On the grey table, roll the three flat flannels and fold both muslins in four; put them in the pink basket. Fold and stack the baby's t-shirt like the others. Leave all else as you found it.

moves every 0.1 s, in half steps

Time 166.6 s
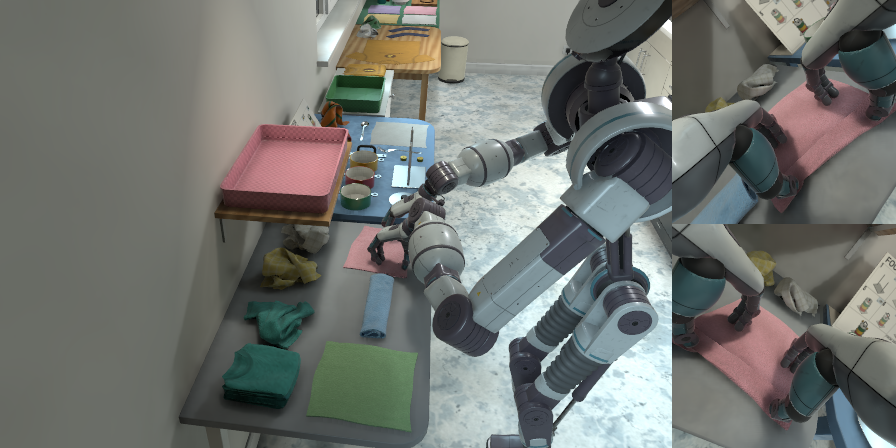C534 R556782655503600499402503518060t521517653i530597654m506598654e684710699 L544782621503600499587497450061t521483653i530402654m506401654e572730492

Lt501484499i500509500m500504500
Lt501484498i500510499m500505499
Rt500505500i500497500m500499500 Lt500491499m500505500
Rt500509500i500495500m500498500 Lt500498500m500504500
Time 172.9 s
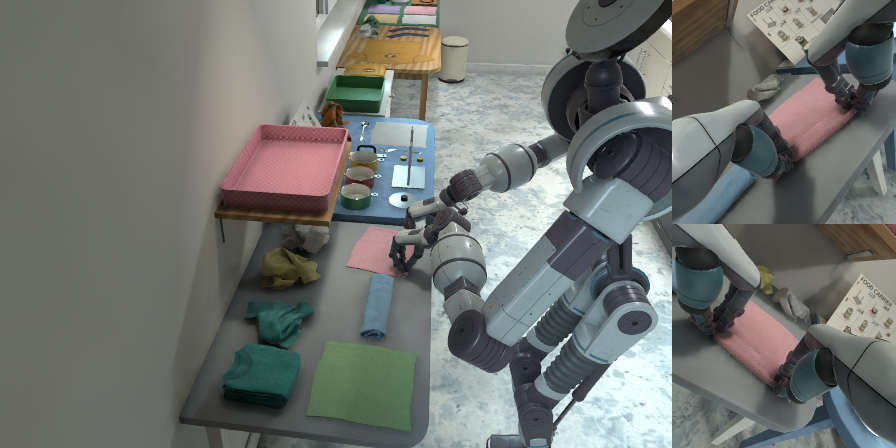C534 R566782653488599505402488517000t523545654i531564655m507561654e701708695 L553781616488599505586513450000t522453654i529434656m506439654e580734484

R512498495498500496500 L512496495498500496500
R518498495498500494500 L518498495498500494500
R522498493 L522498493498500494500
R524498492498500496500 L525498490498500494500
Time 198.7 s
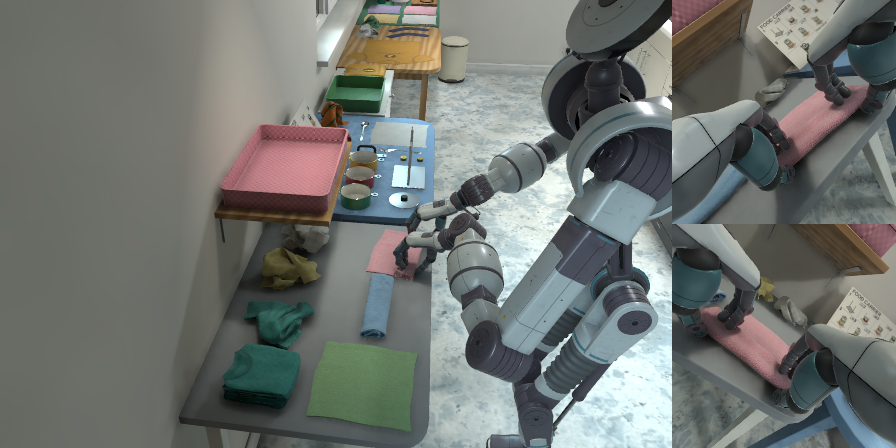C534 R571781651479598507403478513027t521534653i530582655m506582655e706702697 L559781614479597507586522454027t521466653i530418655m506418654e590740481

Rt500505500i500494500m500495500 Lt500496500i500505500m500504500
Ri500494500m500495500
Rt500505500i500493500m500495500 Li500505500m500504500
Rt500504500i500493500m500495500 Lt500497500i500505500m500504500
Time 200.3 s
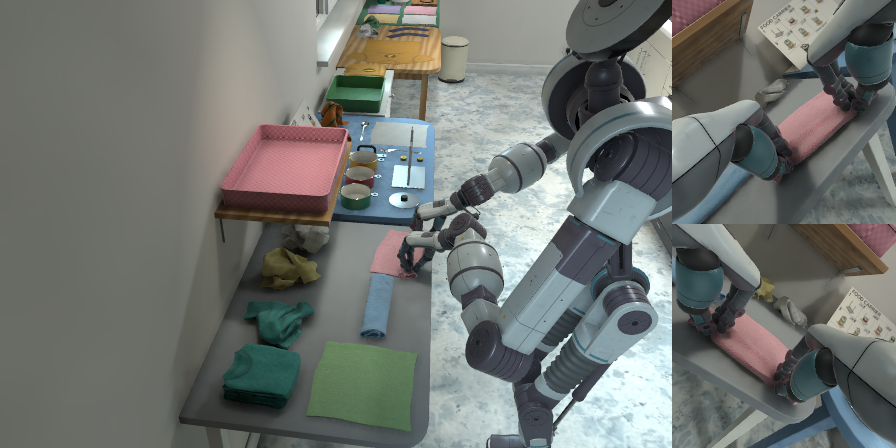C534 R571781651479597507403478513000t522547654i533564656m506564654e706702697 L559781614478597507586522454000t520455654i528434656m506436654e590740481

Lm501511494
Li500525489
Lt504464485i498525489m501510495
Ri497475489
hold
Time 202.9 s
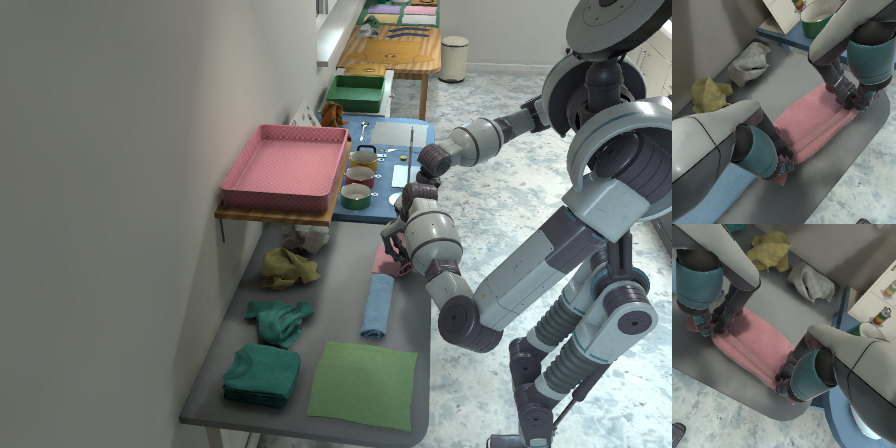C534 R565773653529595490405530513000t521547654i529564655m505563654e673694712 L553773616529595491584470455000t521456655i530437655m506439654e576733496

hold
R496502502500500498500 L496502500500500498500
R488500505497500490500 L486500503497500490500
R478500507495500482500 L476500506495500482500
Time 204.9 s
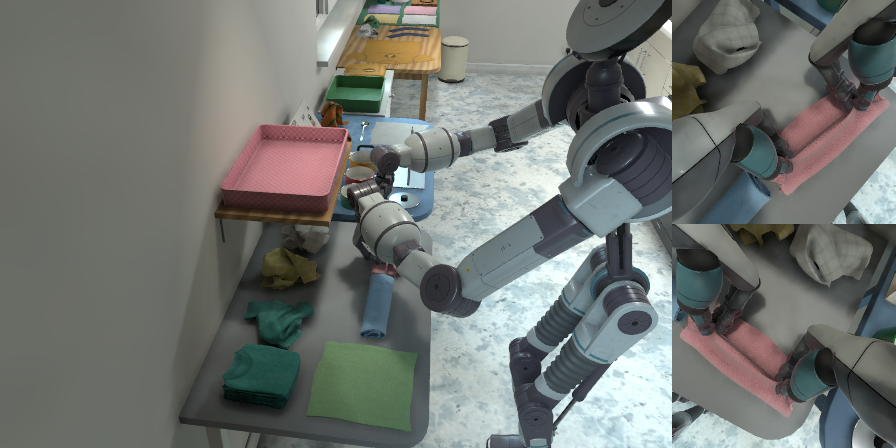C534 R549777658562576480424564506000t521547654i530564655m505563653e644708701 L537777621562576480566436461000t521456655i530437655m506439653e567725516

hold
hold
hold
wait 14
Rt503529488i499482492m501495497 Lt503469488i499517492m500504497
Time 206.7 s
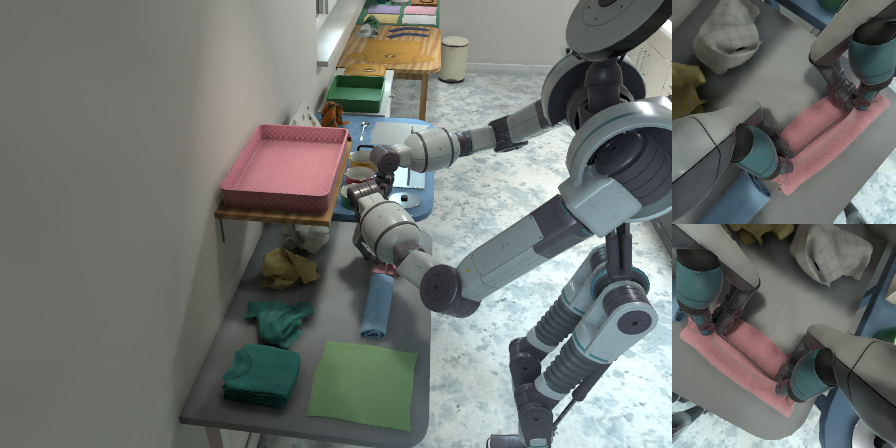C534 R549778658562576480424564506000t521547654i529564655m505563653e644708701 L537777621562576480566436461000t521456655i530437655m506439653e568725516

Rt502511495i500497498m501504500 Lt502486495i500502498m500494500
Rt501496499i501511501m500512501 Lt500501498i499488501m500486501
Rt501492499i501510499m500512501 Lt499506499i498488499m500487501
Rt501491500i500511499m500510501 Lt500508500i498489499m500489501
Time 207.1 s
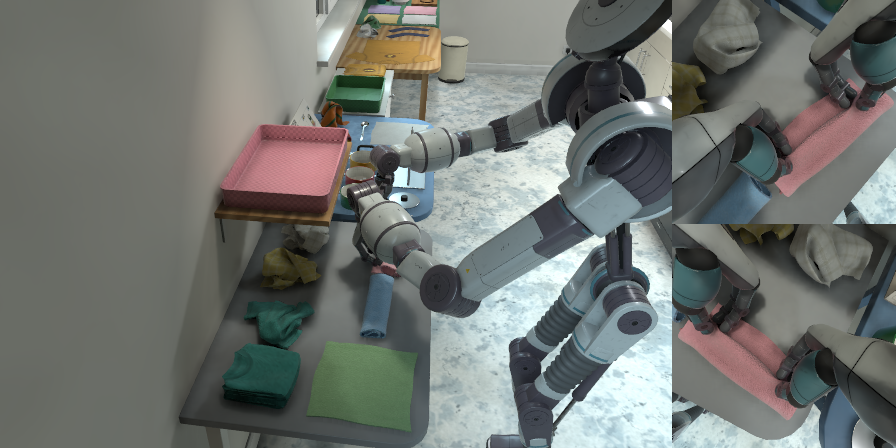C534 R549778658562576480424564506011t522542653i530574655m506575654e644708701 L537777621562576480566436461012t521458653i530426655m506425654e567725516

Rt500495500i500505499m500504500 Li499495499m500496500
Ri500501500m500501500 Lt500501500i500499500m500499500
Rm500499500 Lm500501500
Li500501500
Li500501500
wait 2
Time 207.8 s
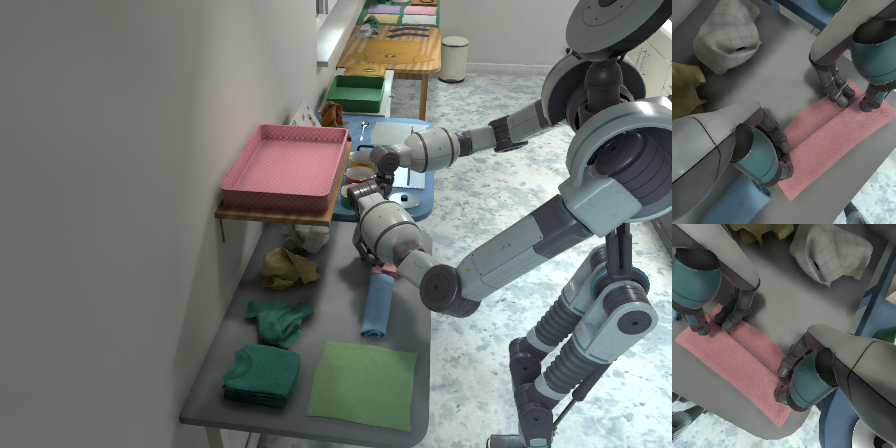C534 R549778658562576480424564506017t522539653i530576655m506577655e644708701 L537777621562576480566436461016t521460653i530424654m506423654e567725516

R494500502502500506500 L494500502502500506500
R488500505505500514500 L490500503503500514500
R486500505505500520500 L488500503505500520500
R488500505505500520500 L488500505505500520500
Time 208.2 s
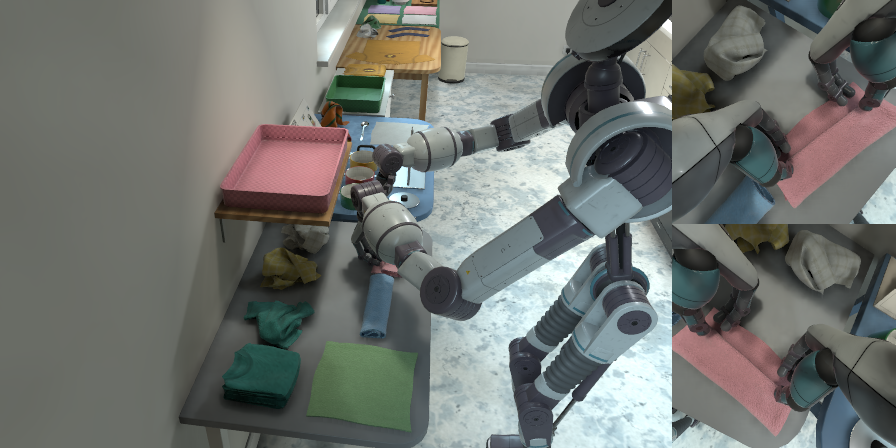C534 R547778659555582482418556508017t522539653i530576655m506577655e647708702 L534778621555582482572444459016t521460653i530424654m506423654e568725514

R488500503505500520500 L488500505507500520500e497500480
R486500503507500520500 L486498505507500520500
R486498505507500520500 L484498503505500520500
R488496505505500520500 L488496503505500518500
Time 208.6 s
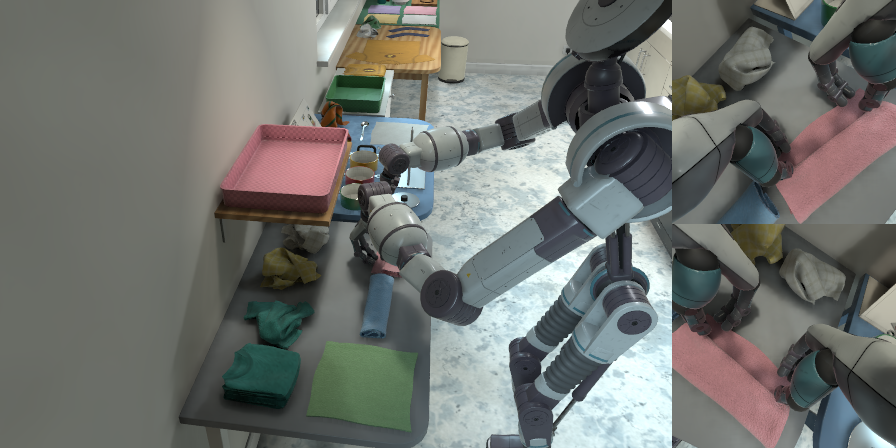C534 R544778660543589486411545511017t522539653i530576655m506577655e651707703 L531778622543589486578455457016t521460653i530424654m506423654e567725510

R494486502505500520500 L494486502507500520500
R502478500507500520500 L500478500507500520500
R506474498507500522500 L504474498507500522500
R504476498505500520500e533478518 L506476498505500520500
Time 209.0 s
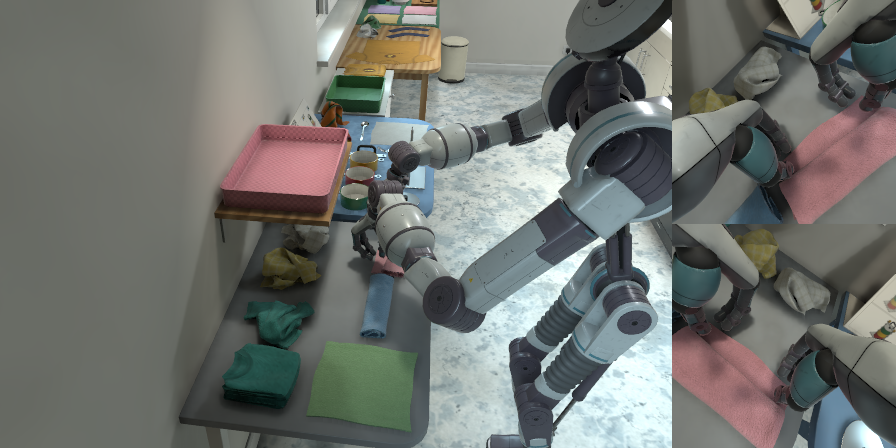C534 R543774660530595491406531512017t522539653i530576655m506577655e657705706 L530773623530595491584469455016t521460653i530424654m506423654e568726506

R502484498503500514500 L504486500503500514500
hold
hold
hold
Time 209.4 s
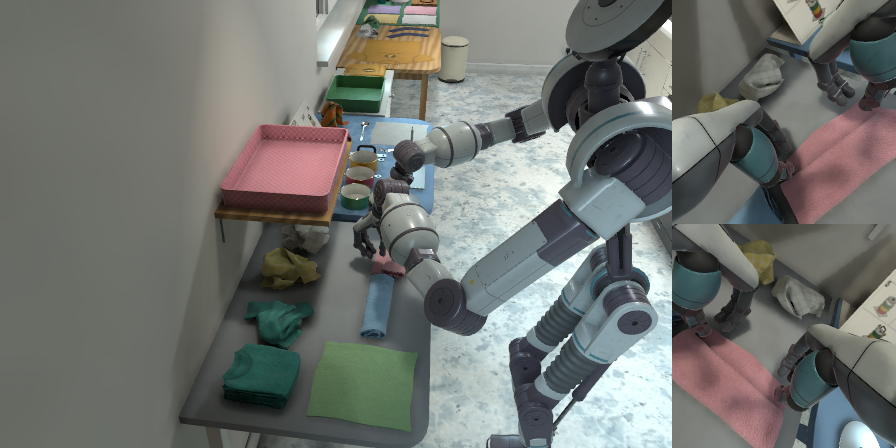C534 R543772660526596491404527512017t522539653i530576655m506577655e660702707 L531772623526596491585473455016t521460653i530424654m506423654e569727504

R504496464500500502500t500498500i500502500m500502500 L505494462500500502500t500502500i500498500m500498500
R509490425502498504500t500494500i500506500m500506500 L513488423502498504500t500506500i500494500m500495500
R513488401502496506500t500492500i500508500m500508500 L517486399502496506500t500509500i500491500m500492500e517506397
R511484399503496508500 L517486399502496506500e517500399
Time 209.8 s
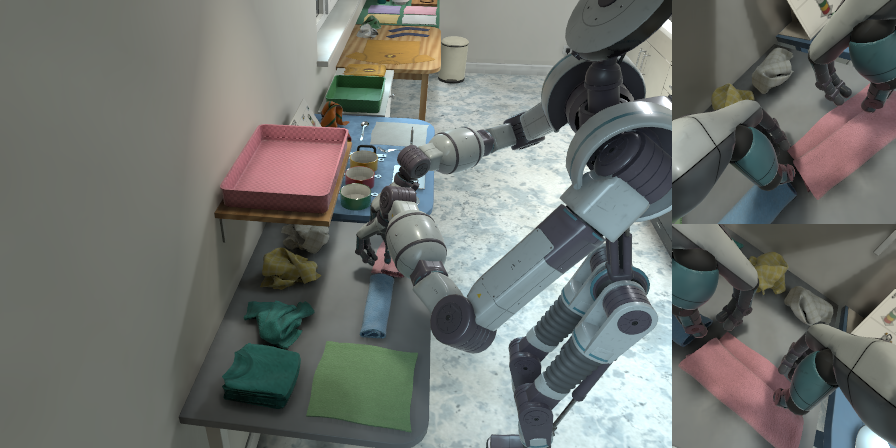C534 R544770645523597493403523511030t521533653i530583655m506583655e659707704 L533770608522597493587477456030t521467653i530417654m506417654e571728491

R511488403502496506500 L515488403500496506500i500497500e519498400
R510490407502496506500 L516490407500496506500e525496402
R510488407502496506500 L514488407500498506500
R509486405503496508500 L515486403500498506500
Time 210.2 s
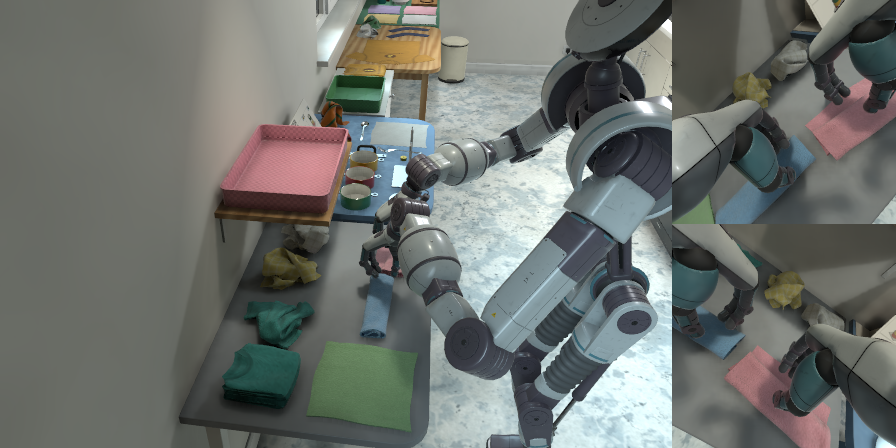C534 R546768626518598495402518509033t521531653i530585655m506585655e656715697 L536767589517598495589482457034t521469653i530415654m506415654e576727471

R513488403502496506500 L517488401500496504500
R512488409502496506500 L516488409502496504500
R506492443 L508492443
R502498478
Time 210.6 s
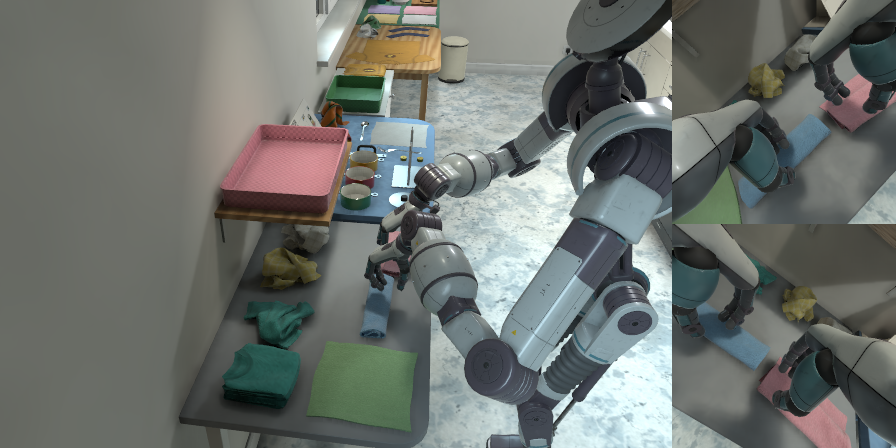C534 R548766611515599497401515507033t522531653i530585655m506585655e652724688 L538765573515599497590485459034t521469653i530415654m506415654e583725453

L498500502498500500500
R498502504
hold
L500500498
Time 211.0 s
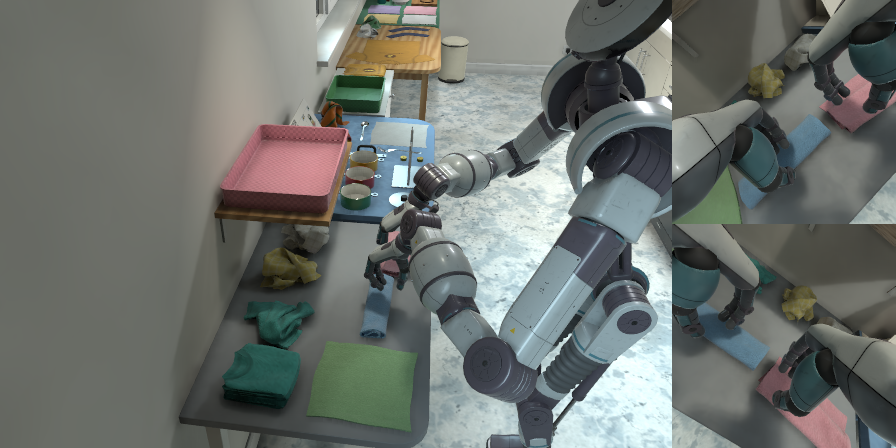C534 R548766612515599496401515507033t522531653i530585655m506585655e652724688 L538766574515599496590485459034t521469653i530415654m506415654e582724454

hold
R500500500 L500500498
R500500500 L500500498
hold
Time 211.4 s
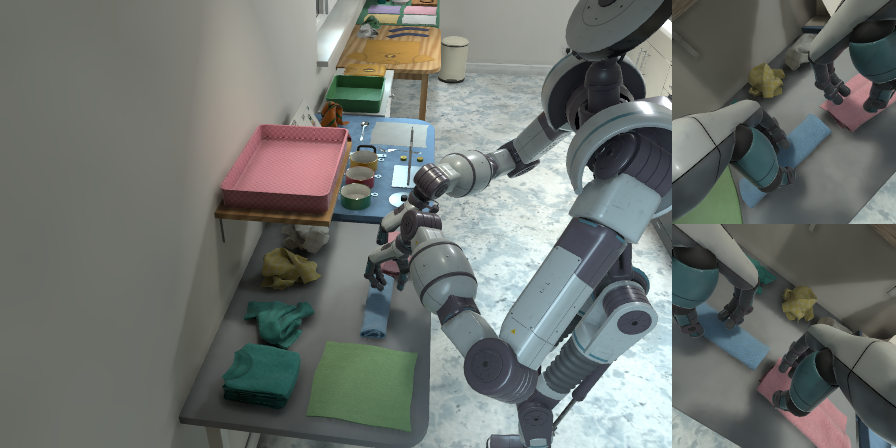C534 R548766612515599496401515507033t522531653i530585655m506585655e652724688 L538766574515599496590485459034t521469653i530415654m506415654e583724453

R500500498
hold
hold
R504496464500498502500 L505494462500498502500e509484459
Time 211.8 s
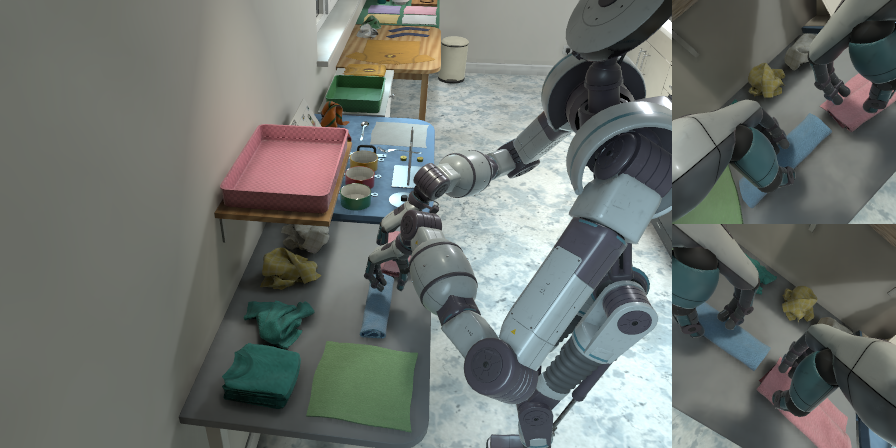C534 R548766611515599496401515507033t521531653i530585655m506585655e652724688 L538766573515599496590485459034t521469653i530415654m506415654e583724453

R507492425500498506500 L511490423500498506500e527470420
R509490399503496508500 L513490399503496508500e541462399
R507490397503496508500 L511494399502496506500e545458403
R503496402502496506500 L507498401502496504500e546452405
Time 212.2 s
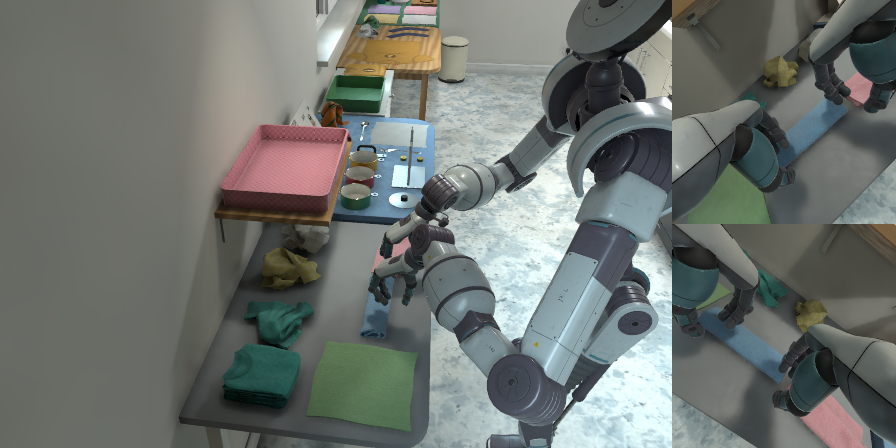C534 R549764592510599498401510505033t522531653i530585655m506585655e647732677 L540764554510599498592490461034t521469653i530415654m506415654e589717436

R500502406500498504500 L504500406500498504500
R498508406500498504500e465538430 L502506406500498504500
R495506404500498506500e465532430 L499506404500498504500
R493506404502498506500 L497508402500498504500
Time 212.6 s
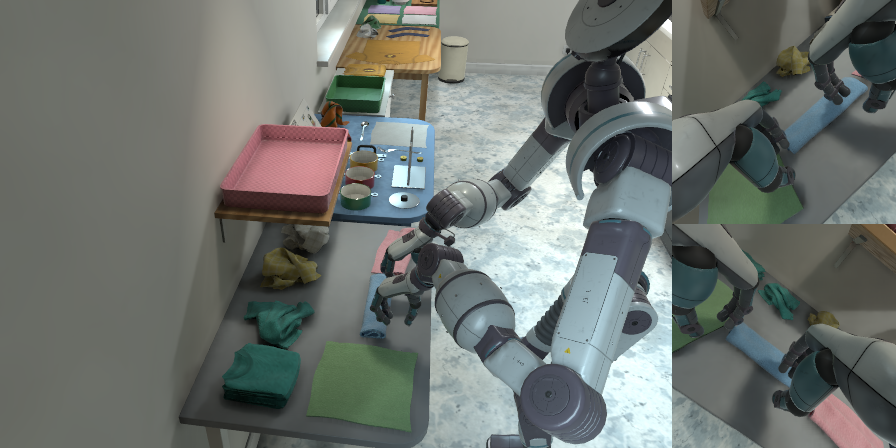C534 R548765573507600498400507504033t522531653i530585655m506585655e640740663 L540765534507600498593493463034t521469653i530415654m506415654e599706418

R495510402502496504500 L497510402502498504500
R493510404500496504500 L497510404502498506500
R493508404500498506500e471522426 L495508404500498506500
R494508406500498506500e471518428 L495508404500498504500
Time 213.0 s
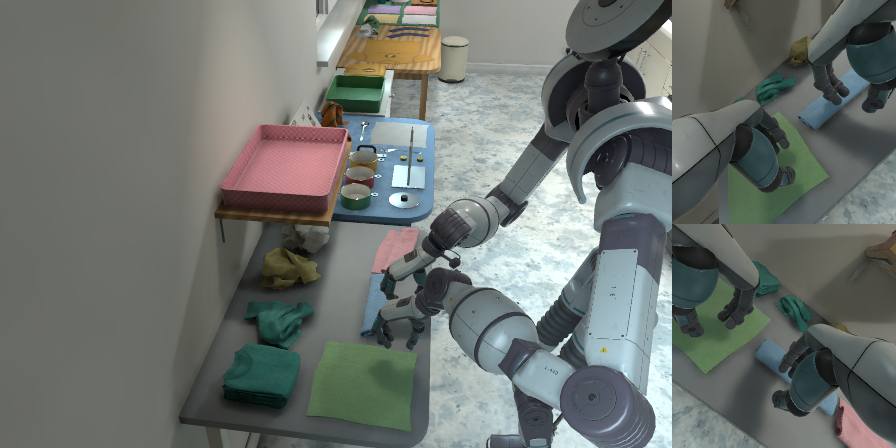C534 R547767553503600499400503502033t522531653i530585655m506585655e634746647 L539767515503600499593497464034t521469653i530415654m506415654e609692403

R493510404500498506500e473516426 L495510402500496504500
R493510404500496506500e475514424 L497510402502496504500
R493510404e477512423 L497510404502498506500
R494508406500498506500e477508423 L497508404500498506500
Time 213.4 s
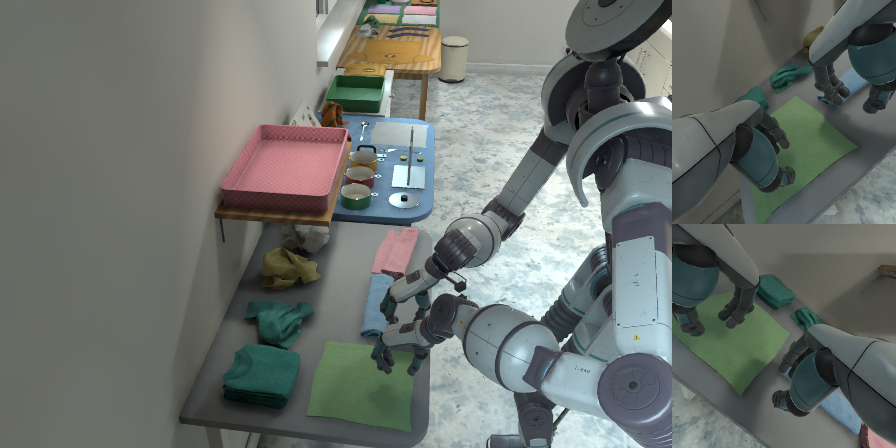C534 R545769534501600500400501500033t521531653i530585655m506585655e628749631 L538769495500600500594500466034t521469653i530415654m506415654e616674393

R493510404500498506500e479506425 L497510404500498504500
R493510404500496506500e479504425 L497510404500498504500
R494510410e481502429 L496508410500498504500
R496504444 L498506440
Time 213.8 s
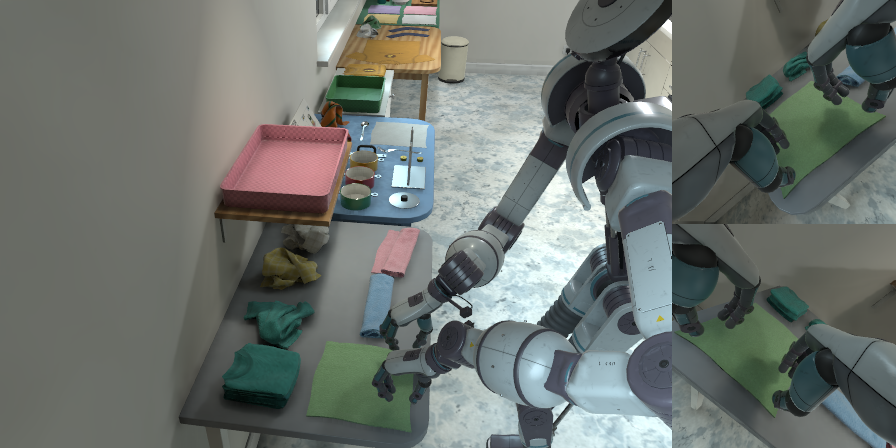C534 R544771515498600501400498498033t522531653i530585655m506585655e624749616 L538770477497600500594503467034t521469653i530415654m506415654e621658388

R498500478
R498500500498500502500
L500498504
R500500502
